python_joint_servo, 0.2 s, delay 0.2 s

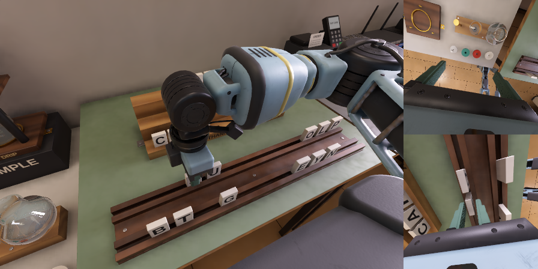R joints 121 34 -91 120 92 -89 -3, 413 -106 917, 0 0 -100, -100 1 0, 24. L joints 13 119 35 110 122 -95 35, 403 381 1117, 0 0 -100, 0 -100 0, 110. Torso joints 386. Base. Head -24 46. Camera 195 -33 1290, 63 -28 -72, -41 -91 0
right.servo_j([2.110, 0.586, -1.592, 2.089, 1.599, -1.551, -0.060])
right.gripper.move(0.024)
left.servo_j([0.233, 2.079, 0.615, 1.929, 2.138, -1.661, 0.609])
left.gripper.move(0.110)
torso.move(0.386)
base.move(0.000, 0.000, 0.000)
head.move(-0.420, 0.804)

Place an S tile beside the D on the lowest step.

right.servo_j([2.095, 0.587, -1.600, 2.090, 1.580, -1.541, -0.060])
right.gripper.move(0.000)
